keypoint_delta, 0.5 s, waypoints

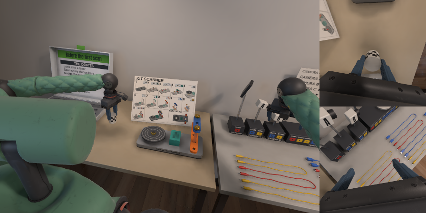R 595 424 646, 41 88 24, 71 -14 -69, 110. L -240 558 831, -1 100 0, -45 0 -89, 43. Base. Camera 679, 3 50 86, 100 -6 0

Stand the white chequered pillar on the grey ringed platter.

R500501500 L690492453528500499472499501
